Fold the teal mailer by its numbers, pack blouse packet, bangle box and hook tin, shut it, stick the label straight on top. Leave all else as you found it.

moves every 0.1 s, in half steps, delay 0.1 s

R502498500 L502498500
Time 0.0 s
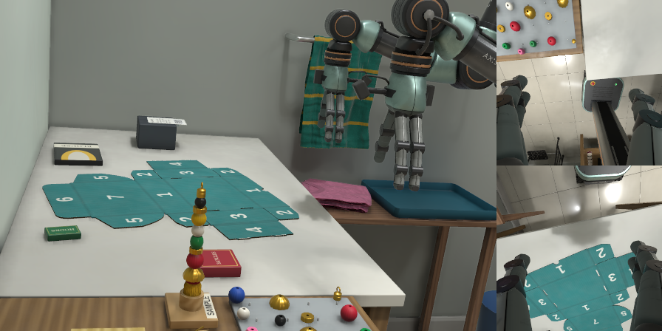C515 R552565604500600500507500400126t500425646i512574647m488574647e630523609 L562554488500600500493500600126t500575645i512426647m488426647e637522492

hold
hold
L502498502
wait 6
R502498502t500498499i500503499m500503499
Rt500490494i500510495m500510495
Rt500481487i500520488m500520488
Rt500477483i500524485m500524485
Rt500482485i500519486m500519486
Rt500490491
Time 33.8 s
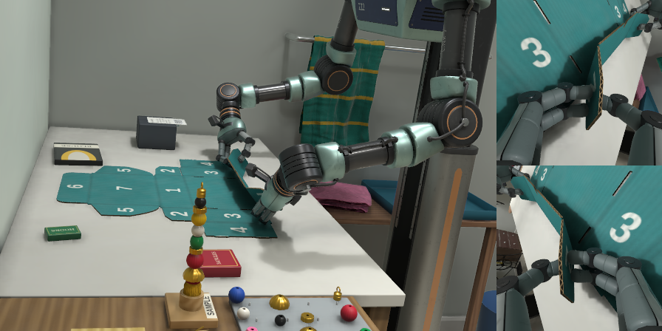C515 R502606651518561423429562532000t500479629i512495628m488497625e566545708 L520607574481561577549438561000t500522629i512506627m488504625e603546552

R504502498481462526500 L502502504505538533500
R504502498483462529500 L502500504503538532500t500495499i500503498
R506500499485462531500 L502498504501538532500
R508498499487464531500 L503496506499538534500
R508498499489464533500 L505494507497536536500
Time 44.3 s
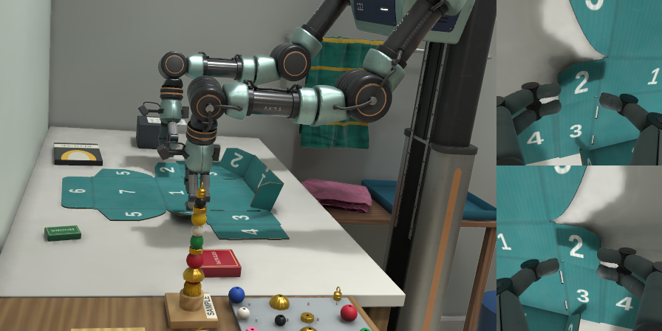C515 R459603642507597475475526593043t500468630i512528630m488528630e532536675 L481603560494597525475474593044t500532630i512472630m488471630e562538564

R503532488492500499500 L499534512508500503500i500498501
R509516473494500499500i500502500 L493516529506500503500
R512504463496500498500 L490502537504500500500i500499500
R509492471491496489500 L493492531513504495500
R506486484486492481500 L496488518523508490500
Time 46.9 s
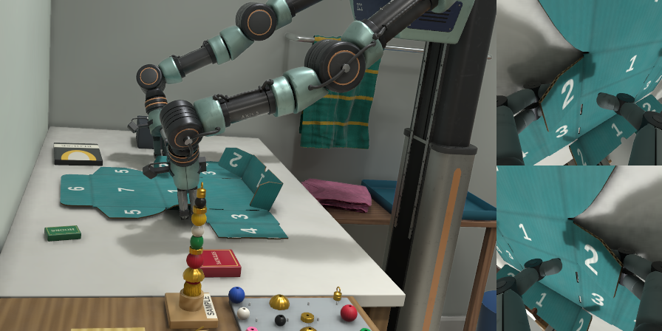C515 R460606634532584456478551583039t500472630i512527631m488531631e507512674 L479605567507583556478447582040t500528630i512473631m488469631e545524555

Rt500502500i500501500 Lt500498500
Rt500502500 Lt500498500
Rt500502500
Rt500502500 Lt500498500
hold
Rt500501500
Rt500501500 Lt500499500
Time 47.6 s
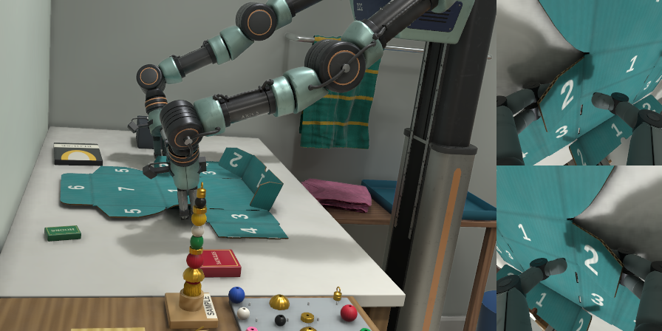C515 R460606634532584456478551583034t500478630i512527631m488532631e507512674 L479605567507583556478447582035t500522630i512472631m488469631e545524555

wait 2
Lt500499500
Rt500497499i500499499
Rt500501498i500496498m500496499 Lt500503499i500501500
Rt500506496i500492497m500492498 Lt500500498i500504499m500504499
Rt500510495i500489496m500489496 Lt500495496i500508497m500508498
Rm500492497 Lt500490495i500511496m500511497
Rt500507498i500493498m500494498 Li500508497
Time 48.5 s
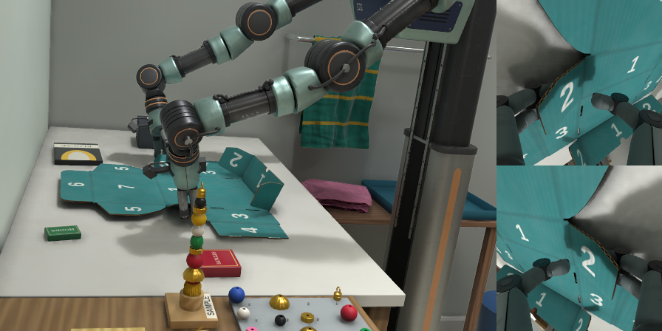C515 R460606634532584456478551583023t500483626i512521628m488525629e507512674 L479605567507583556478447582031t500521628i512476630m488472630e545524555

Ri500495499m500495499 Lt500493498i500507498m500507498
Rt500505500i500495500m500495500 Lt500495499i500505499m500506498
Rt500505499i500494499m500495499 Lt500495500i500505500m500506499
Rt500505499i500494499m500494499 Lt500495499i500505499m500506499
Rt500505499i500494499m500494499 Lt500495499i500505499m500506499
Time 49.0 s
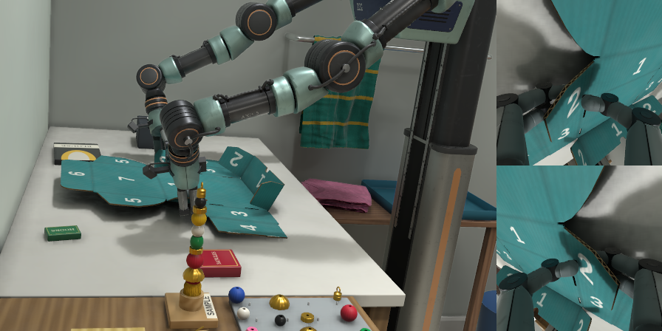C515 R460606635532584456478551583006t500491624i512512627m488517627e507512674 L479605567507583556478447582007t500509624i512487627m488483627e545524555

Rt500506498i500494499 Lt500495499i500505499m500506499
Rt500507497i500493498m500495499 Lt500494498i500506499m500506499
Rt500508497i500492498m500494499 Lt500493497i500506499m500506499
R506494503t500508496i500492497 Lt500492496i500507498m500506498
Rt500509494i500491496m500494498 Lt500491495i500507497m500507498
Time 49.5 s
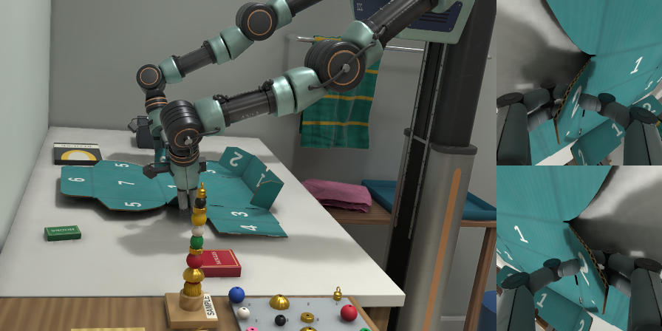C515 R460606634532584456478551583002t500492627i512510628m488514628e507512674 L478605568507583556479447582003t500508626i512490628m488487628e545524555

Rt500510494i500491496m500494498 Li500508497
Rt500510493i500491496 Lt500490494m500507498
Rt500511493i500490495 Li500508496
Rm500494498 Lt500489493i500509496m500507497
hold
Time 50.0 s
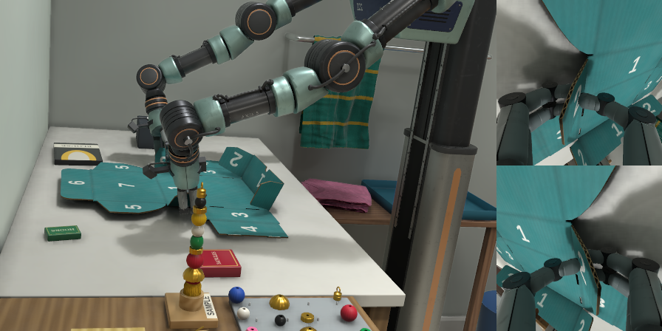C515 R460606634532584456478552583001t500493628i512509629m488512629e507512674 L478605568507583556479447582001t500507628i512491629m488488629e545524555

hold
Rt500512492
Rt500514489i500488493m500493497 Lt500486490i500511494m500509496
Rt500515488 Lt500485489i500512493
Ri500486492m500492496 Lt500485488m500510495
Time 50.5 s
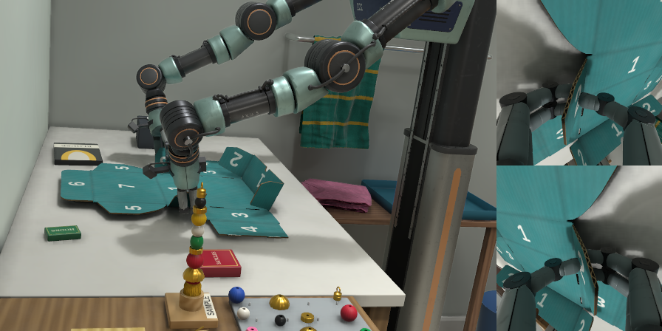C515 R460606634532584456478552583000t500493628i512509630m488511629e507512674 L478605568507583556479446582000t500507628i512491630m488489629e545524555

Rt500516487 Lt500484488i500512493
hold
Rm500493497 Lm500509496
hold
hold
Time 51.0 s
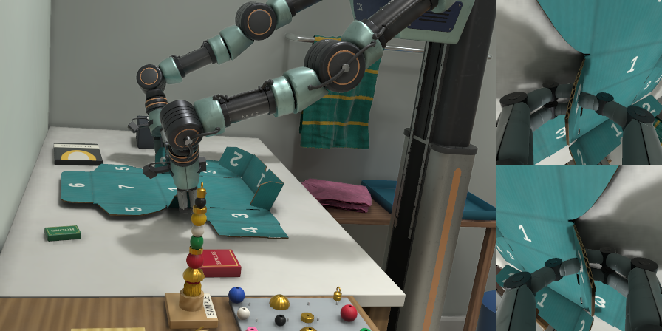C515 R460606634532584456478552583000t500493629i512509630m488511629e507512674 L478605568507583556479446582000t500507629i512491630m488490629e545524555

R501496506500500504500e529540509 L506496497498500504500
R505496509499500508500e559578518 L508496499497500508500
R515494511499500510500e565578518 L510496501497502508500t500484486i500513492
R513492511497500510500 L508494501497502510500
R509494509497500512500 L508496499497502512500
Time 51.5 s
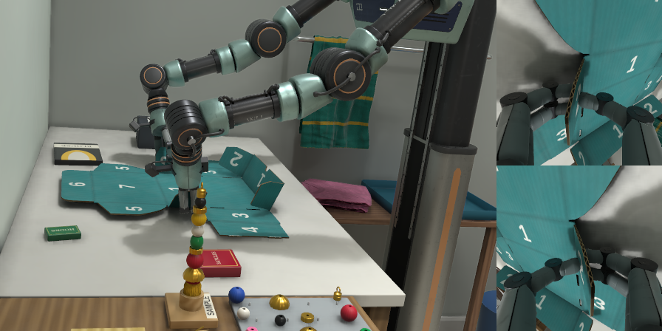C515 R461606634528585455475552582000t500493629i512509630m488510629e516524676 L479605568504583555482446582000t500507629i512491630m488490629e549528556

R511496509496498518500 L510496501494504518500
R517494512494498526500t500516485m500495498 L510494505494506526500
R521492516491498531500 L513492507493506533500
R523492516488494537500 L517492508492510537500m500507497
R523492514488490541500 L522492506492514541500
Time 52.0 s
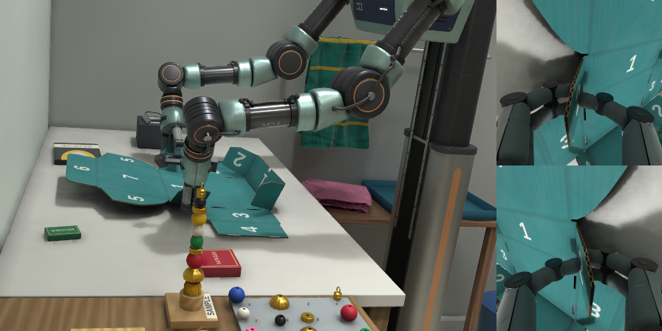C515 R464605636511586450463551578000t500494629i512509630m488510629e537540683 L480604570487585552498447585000t500507629i512491630m488490629e565539560

R521494512488484541500 L520496502492516541500
R519496512488480541500i500484490m500496499 L520498498492518541500
R517496512490478541500 L520498496492520541500t500484485i500516489
R517498514492476541500 L522498496490524541500
R515500513494472538500 L518498496488528537500
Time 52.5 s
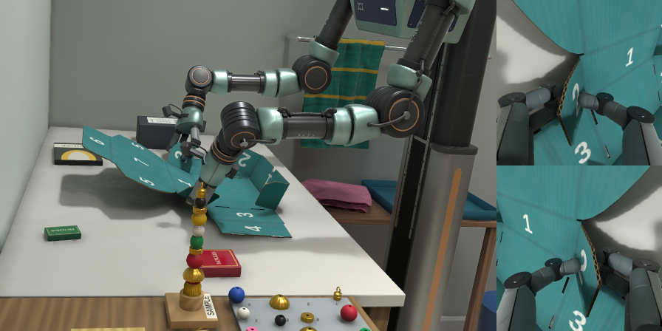C515 R468603638489580440436541565000t500493629i512512631m488509629e553546690 L484603571465579551528457586000t500507629i512488632m488491630e582545561

R511502513497466534500i500481488m500497499 L515502493489532533500
R509504511499464532500 L513504493487534531500
R507506511501464534500 L513504493485536531500
R509504511501464534500m500495497 L511502493485536531500
R509502509501464534500 L511502495485534531500
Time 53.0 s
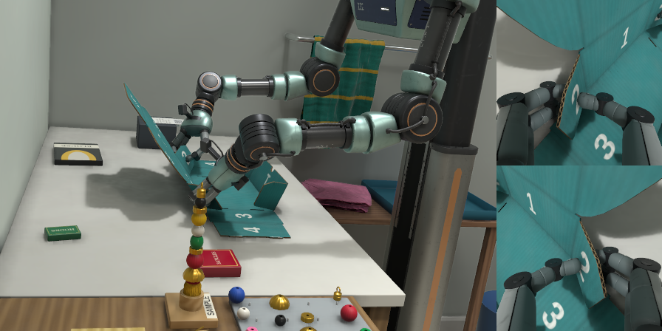C515 R470604640485574434414523545000t500494628i512511630m488511632e556546694 L487603570459573554558475578000t500506628i512489630m488490631e587546559

R507502509503468534500t500515488i500482490m500493495 L511502495483532531500i500515492
R505502509505470535500 L508502497479532530500
R505502509507468535500 L506502497479532530500
R503504508507470533500 L506502497479530530500t500485487i500515493m500509494
R503504506505476529500 L507502495484524525500
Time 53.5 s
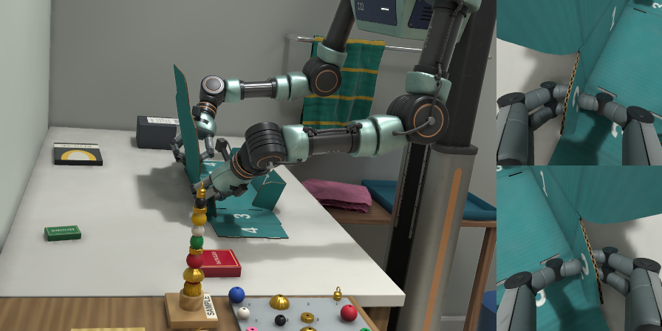C515 R472605642483570431401491514000t500495627i512511630m488512632e558546697 L489604569456569557582506556000t500506628i512489629m488489632e590546557

R504502504504482520500 L504500496488518517500
L504498496493510509500
R502498504502498504500
hold
Rt500514489i500483490m500492495
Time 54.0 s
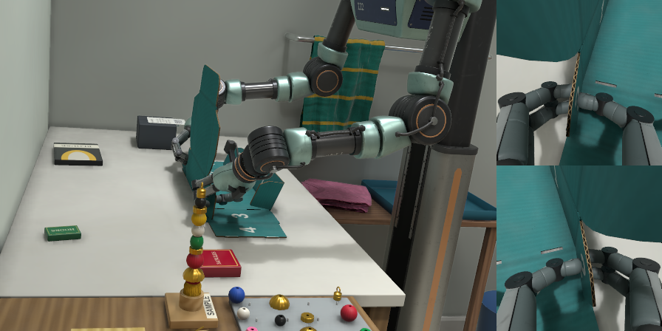C515 R472605642483569430402480504000t500495627i512510630m488511632e558546697 L489605569455568557587518547000t500506628i512490629m488490632e590546557

Li500513494m500509493
R502500502500502500500
R506500503500510496500
R510500501499520492500
R516500500499530488500
R520500500498536484500
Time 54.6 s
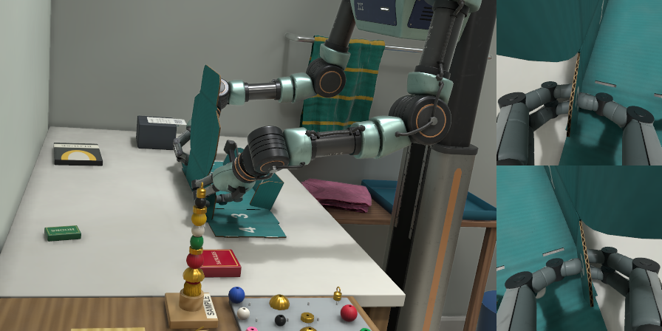C515 R473606642478570432403485517000t500495627i512510630m488511632e563547697 L489605569455568557587518547000t500506628i512490629m488490631e590546557

R520500496494538481500 L502498498
R519500494492538481500
R519500492490538479500
R519500490490538477500 Li500513495m500510492
R517500488488536477500
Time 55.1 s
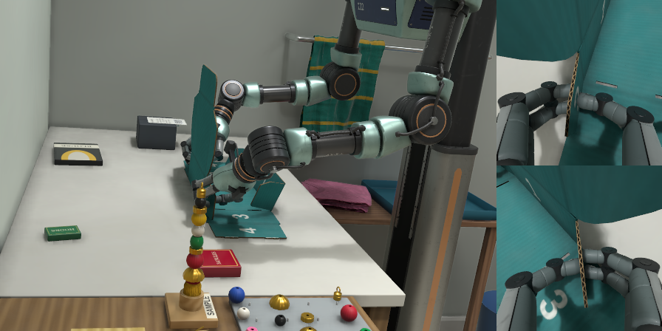C515 R477605641469570436411502546000t500495627i512510630m488511632e571548696 L489605569455568557587518547000t500506628i512490629m488490631e590546557

R515498485488536477500i500484491m500491494
R514498483486534475500
R512498481487532473500 L502500502498500502500
R510498481489532471500
R508500481491528471500
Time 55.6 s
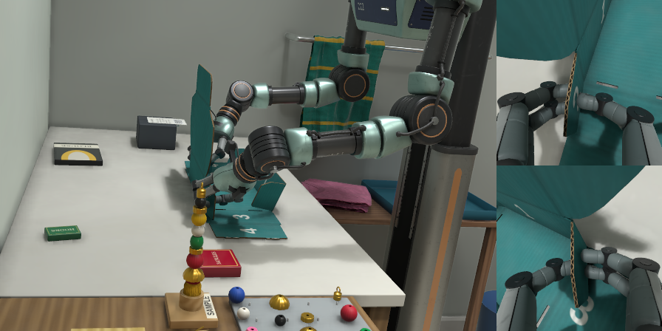C515 R480605638464571439432525569000t500495628i512510630m488513631e576548692 L489605568455569557586518547000t500505627i512489630m488490631e590546556

R506500482491522473500 L499498506
R505500484492516479500
R503502488 L499500506
Ri500485492m500488493
Lt500486489i500516493
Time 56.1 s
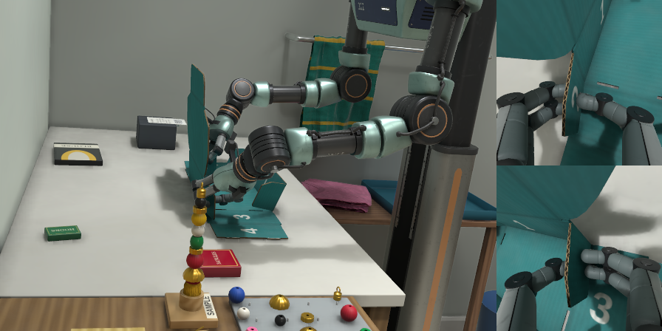C515 R480604636465574442449537577001t500494629i512510629m488514631e577548688 L489604568454569557586518547000t500505627i512488630m488490631e590546556

hold
R503504494498496498500t500510492i500490496m500492496
R500504500501488506500t500503498i500497499m500498499
R497504508505478515500t500499500i500500501m500501500
R494502516508468525500t500498500i500502500m500503500
R492498523509460531500t500496500i500504500m500504500
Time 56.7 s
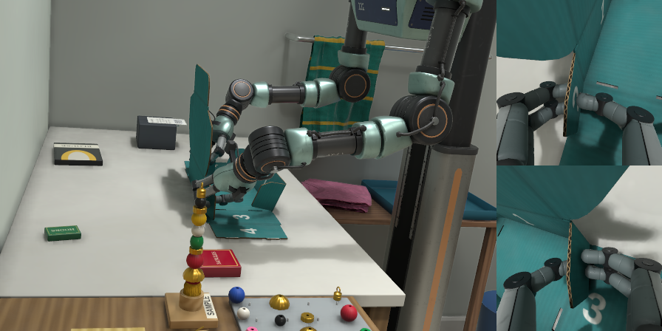C515 R480605637466573440438531573003t500492629i512511629m488514631e576548690 L489605568454568557586518547000t500505627i512489630m488490631e590546556

R491486533511454533500t500493500i500506500m500506500
R496472542509454527500t500484501i500514501m500513500
R505460551504462522500t500479502i500518502m500516501
R515460558494466518500i500513501m500510499
R525476557485454515500
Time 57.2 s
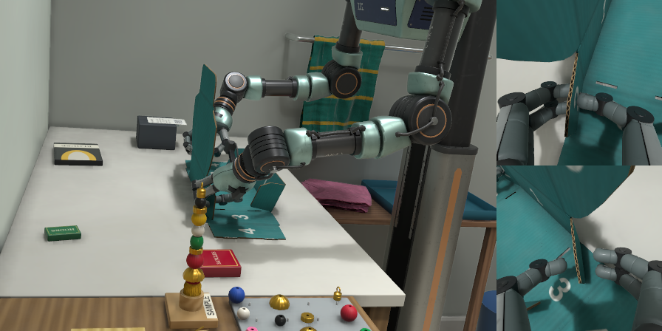C515 R479599647472569433411507545037t500474630i512527630m488529632e572547702 L489605569455568557586518547000t500506627i512489630m488490631e590546557

R529492555479440512500 Li500514494m500511491
R527504549475432512500
R526508541475432510500t500500499
R523506528479444508500
R518504520485460507500
